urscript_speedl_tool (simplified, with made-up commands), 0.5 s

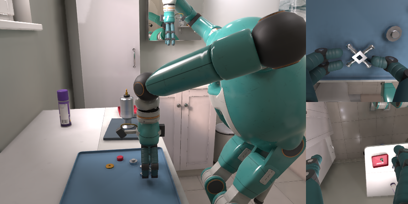R 81 44 1286, 0 100 0, 9 0 -100, 126, tips 0 -75 146, 12 74 147, -12 74 147. L -13 361 583, 0 100 1, -6 -1 100, 45, tips 0 31 129, 12 -30 131, -12 -31 130. Base. Camera 374, 0 28 96, 100 0 0

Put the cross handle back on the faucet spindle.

right: speedl(in_tool([0.000, 0.000, 0.000, 0.00, 0.00, 0.00]), a=5)
right: rq_move(0)
right: set_thumb([0.000, 0.000, 0.000])
right: set_index([0.000, 0.000, 0.000])
right: set_middle([0.000, 0.000, 0.000])
left: speedl(in_tool([0.001, 0.000, 0.010, 0.00, 0.00, 0.00]), a=5)
left: rq_move(188)
left: set_thumb([0.000, 0.001, 0.000])
left: set_index([0.000, 0.016, 0.000])
left: set_middle([0.000, 0.016, 0.000])
set_base([0.000, 0.000, 0.000])
